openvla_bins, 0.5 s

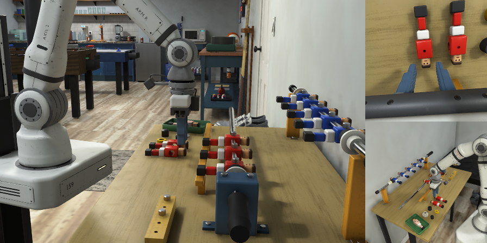R -1 44 1031, 0 97 24, 12 -24 96, 34. Camera 331, 0 -97 -23

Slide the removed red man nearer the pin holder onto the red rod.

128 155 134 128 128 128 79
